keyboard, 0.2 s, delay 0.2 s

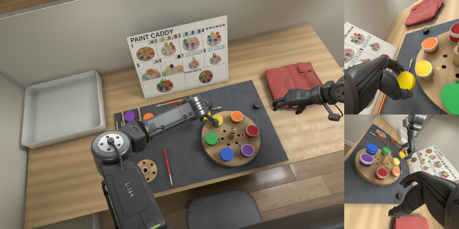R 363 742 323, 0 100 0, -96 0 29, 66, tips 12 0 105, 20 79 105, 5 79 105, -8 34 55, -18 33 50. L 62 794 344, -6 99 -10, -45 -12 -88, 46, tips 13 -8 105, 22 -66 105, 6 -67 105, -9 -34 48, -18 -34 43. Base. Camera 894, -8 91 40, 100 9 0

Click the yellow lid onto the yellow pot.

L> d11 f10 s3 x15 thumb 1 0 -1 ring 0 -1 -1 little 0 -1 -1
